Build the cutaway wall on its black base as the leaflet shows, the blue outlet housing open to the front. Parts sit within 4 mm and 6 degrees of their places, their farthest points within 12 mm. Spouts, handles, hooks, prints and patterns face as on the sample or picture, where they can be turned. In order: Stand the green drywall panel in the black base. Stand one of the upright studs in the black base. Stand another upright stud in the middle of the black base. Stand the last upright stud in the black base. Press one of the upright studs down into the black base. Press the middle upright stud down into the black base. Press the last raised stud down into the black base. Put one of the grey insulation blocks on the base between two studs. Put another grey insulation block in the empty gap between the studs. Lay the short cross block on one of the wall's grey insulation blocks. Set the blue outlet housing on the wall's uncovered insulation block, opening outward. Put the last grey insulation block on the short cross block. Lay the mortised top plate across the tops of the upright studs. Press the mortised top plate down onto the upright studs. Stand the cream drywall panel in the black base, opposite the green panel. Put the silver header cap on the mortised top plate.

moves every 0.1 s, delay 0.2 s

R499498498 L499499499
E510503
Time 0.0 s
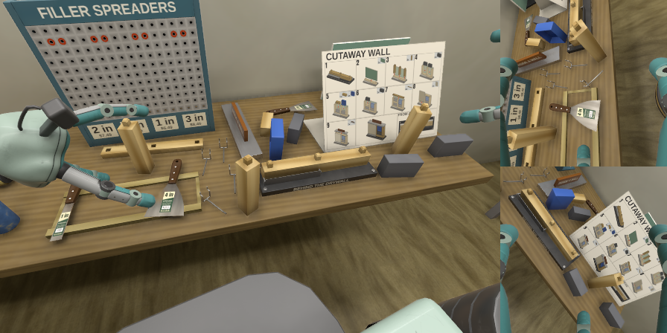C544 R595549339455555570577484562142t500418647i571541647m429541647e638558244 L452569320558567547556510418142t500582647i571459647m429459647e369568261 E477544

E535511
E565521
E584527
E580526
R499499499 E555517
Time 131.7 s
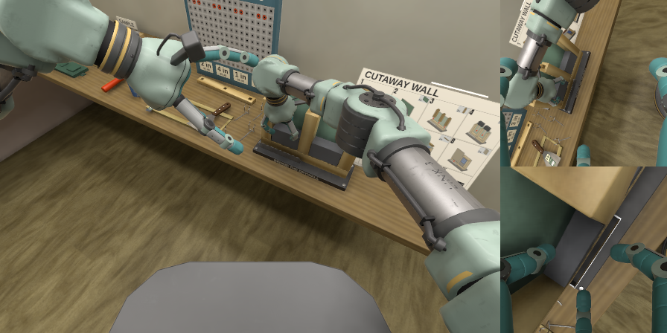C552 R528640398526594521453531417066t500458646i535520646m465520647e549572325 L490567332571567521520510402142t500582647i571459647m429459647e390565309 E500552

R502448478504499496500
R514440482506500494500
R524436486507503494500
R537440485506509494500
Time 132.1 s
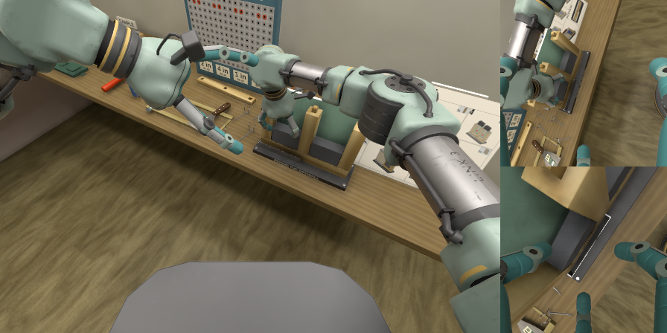C552 R527629392528593524455535418075t500454646i539523646m460523647e557565326 L490567331571567521520510402142t500582647i571459647m429459647e390565309 E500552

R546448482505514494500
R551459476503519498500
R552468472501522502500
R548476471499523507500
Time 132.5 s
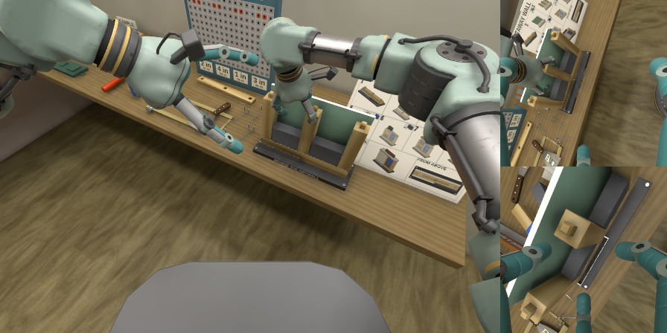C552 R538611388537589527450543425076t500453646i540523646m460523647e568553326 L490567332571567521520510402142t500582647i571459647m429459647e390565309 E500552

R543481471497524510500
R537484473497523512500
R532485475496522513500
R529486477497521513500
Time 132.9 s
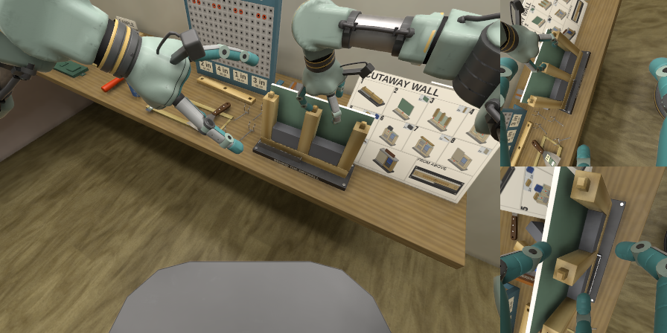C552 R552604379536592518431539439076t500453646i540523646m460523647e582544322 L490567332571567521520510402142t500582647i571459647m429459647e390565309 E500552

R525487480497520513500
R521489483497517512500
R517491486497514510500
hold
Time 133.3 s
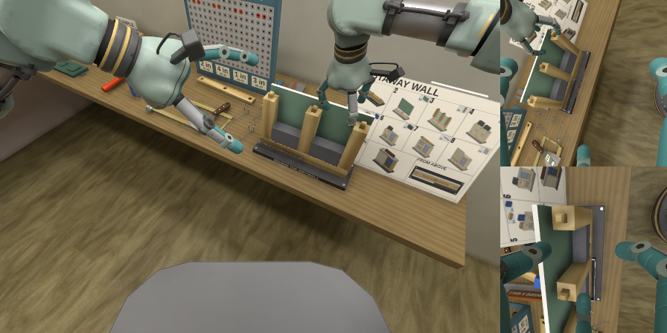C552 R560600372525596508414526456076t500453646i540523646m460523647e593540317 L490567332571567521520510402142t500582647i571459647m429459647e390565309 E500551

R505496494499505503500
hold
hold
hold
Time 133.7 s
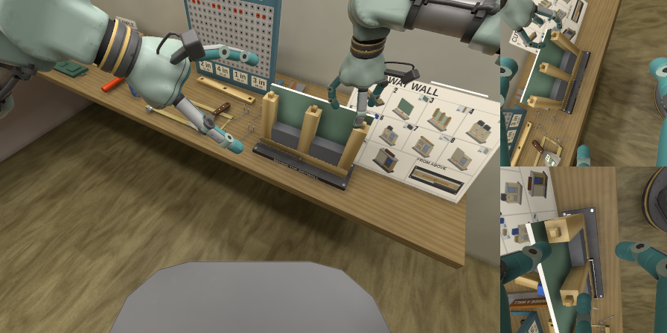C552 R563598369519598504409519464076t500453646i540523646m460523647e598539314 L490567332571567521520510402142t500582647i571459647m429459647e390565309 E500552

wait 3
R500499499
R499499500
hold
hold
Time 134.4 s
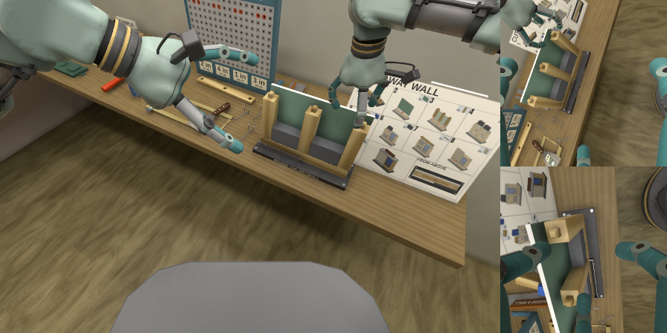C552 R563598369519598503409519464076t500453646i540523646m460523647e598538313 L490567332571567521520510402142t500582647i571459647m429459647e390565309 E500552

hold
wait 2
B503502500
B507505500
B512509500
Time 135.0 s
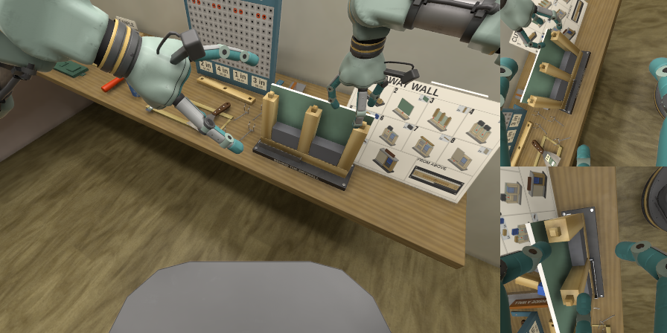C552 R563598370519598503409519464076t500453646i540523646m460523647e598539314 L490567332571567521520510402142t500582647i571459647m429459647e390565309 E500552

B518514500
B523518500
B528521500
B532524500
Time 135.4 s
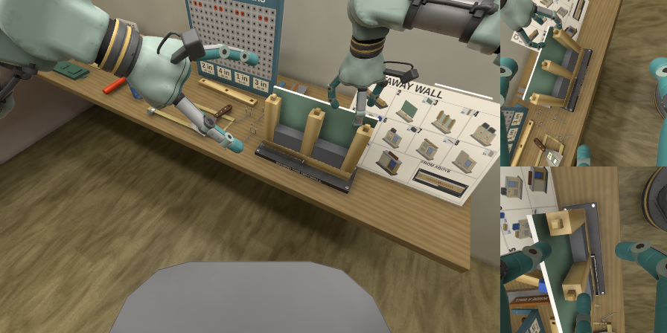C551 R563598370519598504409519464076t500453646i540523646m460523647e597539315 L490567332571567522520511403142t500582647i571459647m429459647e389565310 E500552

B537527500
B540530500
B544533500
B547535500
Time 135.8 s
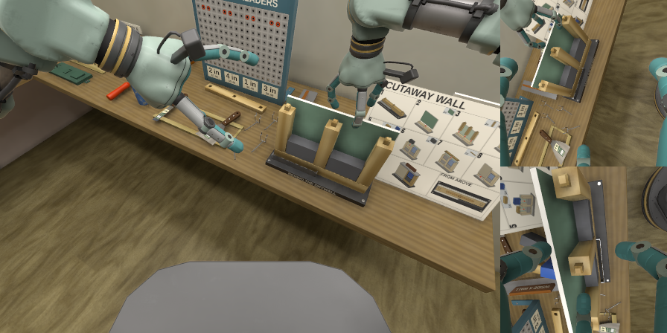C552 R563599370519598503409519464076t500453646i540523646m460523647e598539314 L490567332571567521520510403142t500582647i571459647m429459647e390565309 E500552

B549537500
B551539500
B553540500
B555541500
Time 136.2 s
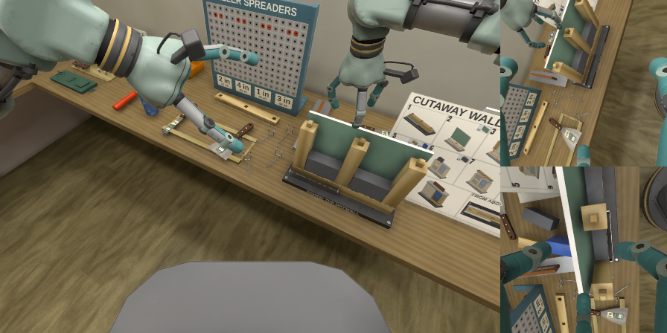C552 R563599370519598503409519464076t500453646i540523646m460523647e598539314 L490567332571567521520510402142t500582647i571459647m429459647e390565309 E500552

B555541500
B555541500
B555541500
B554541500
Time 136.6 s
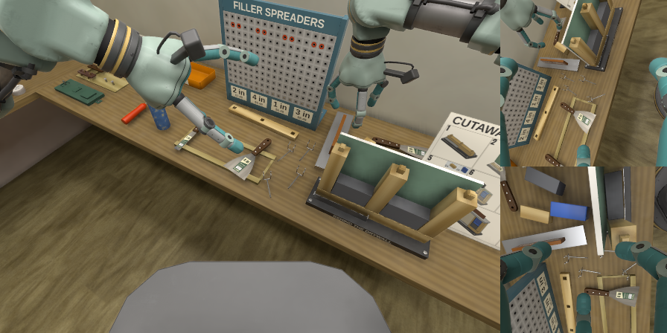C552 R563598370519598503409519464076t500453646i540523646m460523647e598539314 L490567332571567521520510402142t500582647i571459647m429459647e390565309 E500552

B552540500
B550538500
B548536500
B545533500
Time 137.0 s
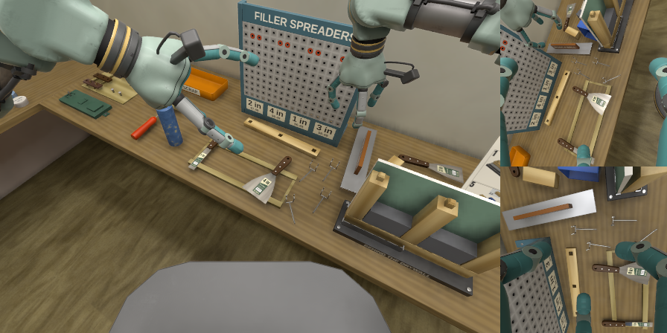C552 R563599369519598503409519464076t500453646i540523646m460523647e598539313 L490567332571567521520510402142t500582647i571459647m429459647e390565308 E500551

B542531500
B538528500
B534526500
B529522500
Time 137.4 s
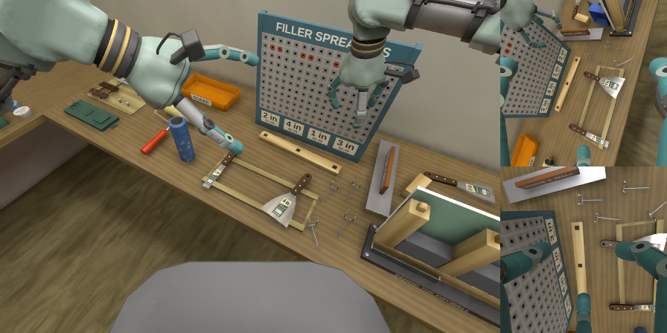C552 R563598369519598503409519464076t500453646i540523646m460523647e599538313 L490567331571567521520510402142t500582647i571459647m429459647e391565308 E500551

B525519500
B520515500
B515511500
B509507500
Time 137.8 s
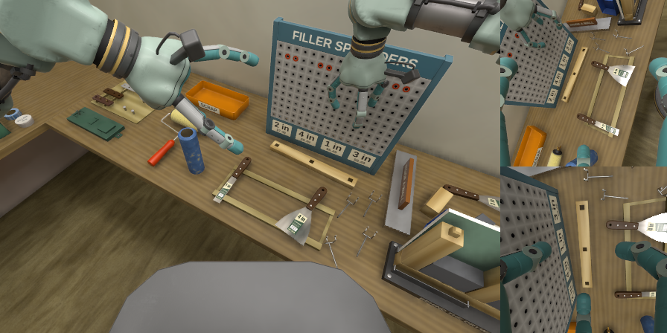C552 R563598369519598503409519464076t500453646i540523646m460523647e599538313 L490567331572567521520510402142t500582647i571459647m429459647e391565308 E500551

hold
hold
hold
R512505494500500497500
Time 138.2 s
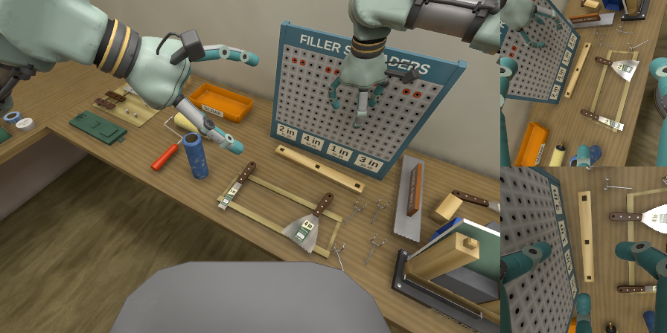C552 R564598369519598503409519464076t500453646i540523646m460523647e599538312 L490567331571567521520510402142t500582647i571459647m429459647e391565308 E500551

R523514492500500493500
R538523487499501489500
R548528483500501487500
R555531478500502487500
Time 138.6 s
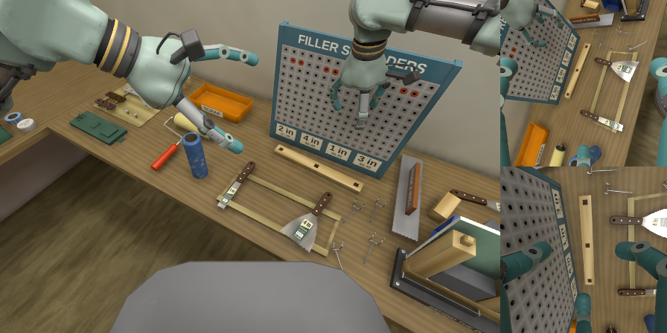C552 R566600369522598503409521464076t500453646i540523646m460523647e599539314 L490567332571567522520510403142t500582647i571459647m429459647e390565309 E500552

R558532476500504488500
R559533474500506491500
R559534474500508493500
R559535474501510496500
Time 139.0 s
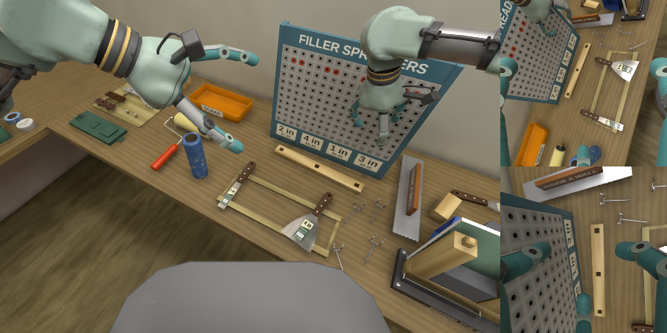C552 R582609363534594503412533466076t500453646i540523646m460523647e608543308 L490567332571567521520510402142t500582647i571459647m429459647e390565309 E500551

R558535473501513498500
R558535472502516501500
R557535472503518503500
R553532474505520505500
